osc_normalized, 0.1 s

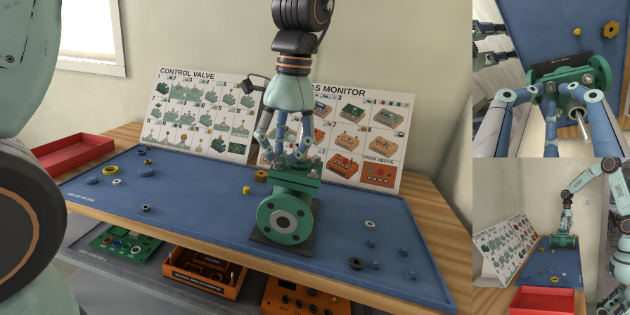R 374 -165 1041, 0 1 -100, 74 -67 -1, 28, tips 0 -22 146, 19 11 147, -19 11 147. Base. Camera -106 -242 1238, 86 30 -41, 36 -93 6

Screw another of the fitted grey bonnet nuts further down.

[0.000, 0.000, -0.017, 0.000, 0.000, -0.102, 0.60, 0.000, 0.000, 0.000, 0.000, 0.000, 0.000, 0.000, 0.000, 0.000, 0.000, 0.000, 0.000]
